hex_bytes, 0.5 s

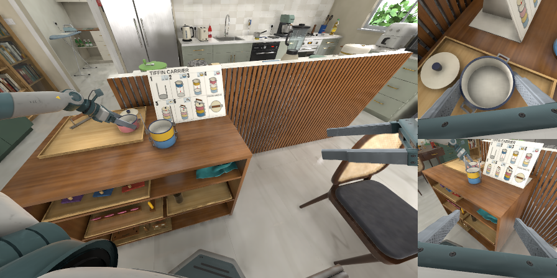R 326 264 264, -69 54 48, 64 16 75, 128. L -457 480 635, 41 79 47, 76 0 -65, 109. Base. Camera 517, 0 69 72, 100 0 0

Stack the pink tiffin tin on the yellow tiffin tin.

7FF80180080080080000093480C6788008008003A2800800800
